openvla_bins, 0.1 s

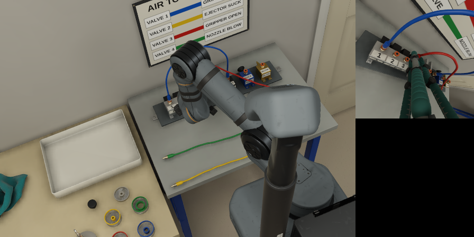R 38 -118 1665, -6 -31 95, -19 -93 -31, 15. Base. Camera 1403, -13 -57 -81

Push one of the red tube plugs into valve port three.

128 128 128 128 128 128 12 128 128 128
